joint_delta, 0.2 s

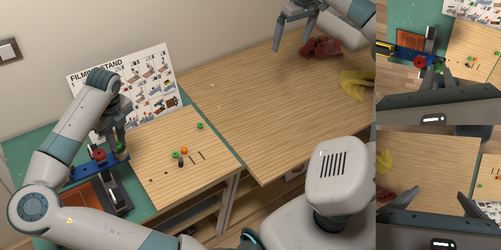R joints 123 40 -108 64 -70 104 -158, 682 -399 348, 0 0 -100, 0 100 0, 128. L joints 114 53 -94 101 107 -102 -103, 570 329 265, -1 0 -100, 45 -89 0, 24. Torso joints 620. Camera -92 431 1123, 57 -30 -76, -44 -90 2

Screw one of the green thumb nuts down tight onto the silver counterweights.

L500499500500496500495511
